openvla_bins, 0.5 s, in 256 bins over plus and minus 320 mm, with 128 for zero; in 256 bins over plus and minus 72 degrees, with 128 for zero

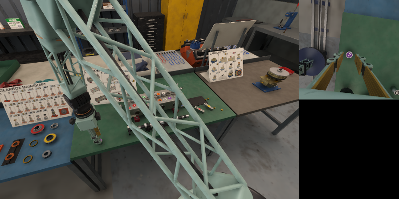R -328 237 839, 1 73 69, -28 -66 70, 48. Base. Head -16 43. Camera 1621, 0 -73 -68

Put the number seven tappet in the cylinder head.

128 134 133 128 128 128 70 128 128 128 128 128
